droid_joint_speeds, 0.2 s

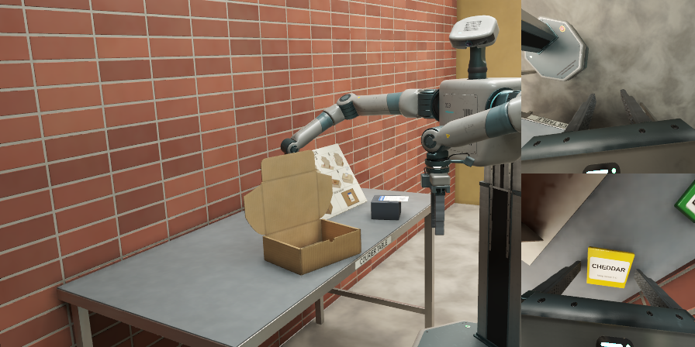R joints 90 71 -121 76 86 -65 115, 520 -706 18, -7 -21 -98, 96 -29 -1, 128. L joints 110 62 -124 132 86 -72 41, 442 321 144, 0 0 -100, 45 89 0, 60. Torso joints 733. Base. Camera 1325 1564 624, -27 -94 -20, -96 29 -6

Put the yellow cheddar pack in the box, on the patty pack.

[0.00, 0.00, 0.00, 0.01, -0.03, 0.01, 0.03, 0.00, 0.00, 0.00, 0.00, 0.00, 0.00, 0.00, 0.00, 0.53, 0.000, 0.000, 0.000, 0.00]
